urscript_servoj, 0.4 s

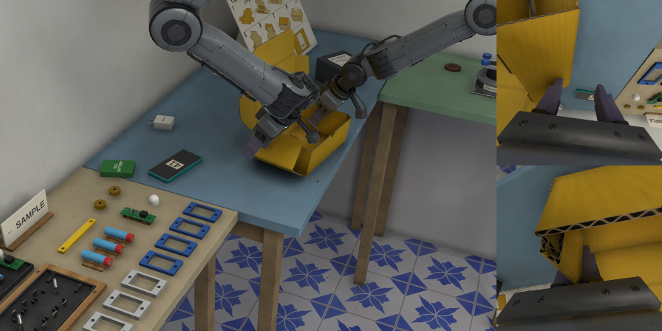R joints -19 12 -23 78 -1 -27 6, 320 -156 34, 46 18 -87, -36 93 0, 16. L joints 27 26 -122 92 43 -76 97, 212 129 94, 46 18 -87, -35 94 1, 55. Torso joints 773. Base. Camera -846 955 913, 67 -51 -54, -58 -81 4
servoj([-0.3236, 0.2134, -0.4023, 1.3698, -0.0153, -0.4686, 0.1114]) # right
rq_move(213) # right
servoj([0.4649, 0.4517, -2.1282, 1.6090, 0.7459, -1.3284, 1.7011]) # left
rq_move(105) # left
set_torso([0.773])
set_base([0.000, 0.000, 0.0000])

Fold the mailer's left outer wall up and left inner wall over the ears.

servoj([-0.3235, 0.2085, -0.4121, 1.3658, 0.0082, -0.4669, 0.0984]) # right
rq_move(226) # right
servoj([0.4701, 0.3700, -2.0566, 1.6078, 0.7212, -1.4073, 1.6523]) # left
rq_move(104) # left
set_base([0.000, 0.000, 0.0002])
